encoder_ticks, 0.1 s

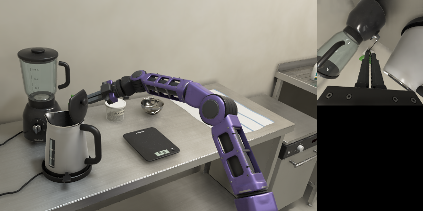R joints 58 47 30 59 41 43 -116, 688 -389 212, 88 17 -44, -42 72 -56, 4. Torso joints 46. Camera 233 647 775, 14 -88 -45, -98 -20 9
2710,2582,2393,2714,2510,2543,733,4,46

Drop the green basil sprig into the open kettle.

2718,2606,2435,2675,2506,2596,646,7,46
